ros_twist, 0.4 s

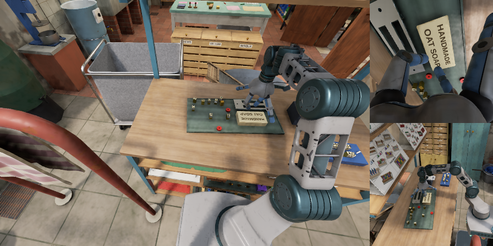R 601 -84 99, 0 -1 -100, -56 83 -1, 25, tips 0 -22 157, 124 0 139, 0 22 158, -124 0 138. Base. Camera 14 174 652, 60 9 -79, 15 -99 0

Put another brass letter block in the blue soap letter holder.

twist: {linear: {x: 0.117, y: 0.259, z: -0.003}, angular: {x: 0.00, y: 0.01, z: 1.29}}
gripper: {position: 0.025}
thumb: {thumb_x: 0.000, thumb_y: 0.000, thumb_z: 0.000}
index: {index_x: 0.002, index_y: 0.000, index_z: -0.003}
middle: {middle_x: 0.000, middle_y: 0.000, middle_z: 0.000}
ring: {ring_x: 0.000, ring_y: 0.000, ring_z: 0.000}
cmd_vel: {linear: {x: 0.000, y: 0.000}, angular: {z: 0.000}}
